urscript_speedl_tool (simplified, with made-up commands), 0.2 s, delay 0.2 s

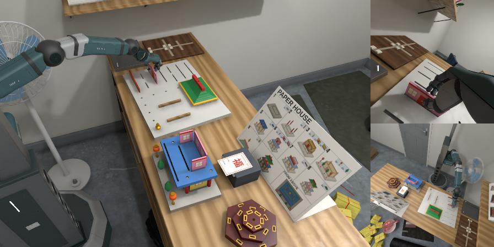R -168 845 1232, -8 97 23, 91 -2 42, 16, tips 15 31 125, 24 63 125, 7 63 125. Base. Camera 928, 1 72 70, 100 -1 0

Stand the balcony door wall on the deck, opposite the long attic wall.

speedl(in_tool([-0.011, -0.001, 0.047, 0.00, 0.00, 0.00]), a=5)
rq_move(211)
set_thumb([0.000, 0.000, 0.000])
set_index([0.000, 0.000, 0.000])
set_middle([0.000, 0.000, 0.000])
set_base([0.000, 0.000, 0.00])
